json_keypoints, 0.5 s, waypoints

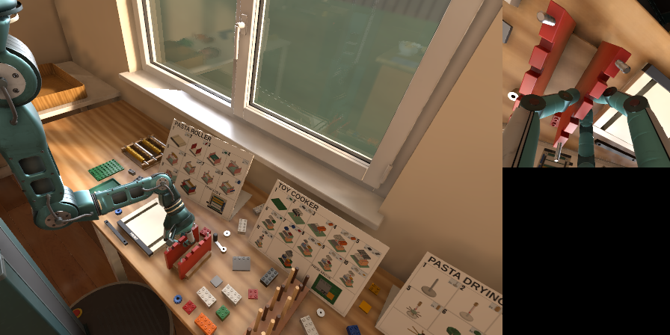R 336 -82 84, 0 0 -100, -27 96 0, 19, tips 0 -19 153, 15 9 153, -15 9 153. Base. Camera 105 -622 918, 53 55 -64, 77 -63 10
{"arm": {"points": [335.8, -82.3, 204.5, 341.5, -100.9, 84.5, 330.8, -63.6, 84.5], "thumb": [0.0, -18.5, 152.7], "index": [15.0, 8.6, 152.9], "middle": [-15.0, 8.7, 152.8]}, "base": [0.0, 0.0, 0.000]}

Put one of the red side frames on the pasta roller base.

{"arm": {"points": [335.8, -82.2, 204.4, 340.4, -97.2, 84.4, 331.9, -67.2, 84.4], "thumb": [0.0, -17.5, 152.7], "index": [6.1, 3.0, 152.5], "middle": [-12.9, 7.3, 152.6]}, "base": [-0.1, 0.0, 0.000]}
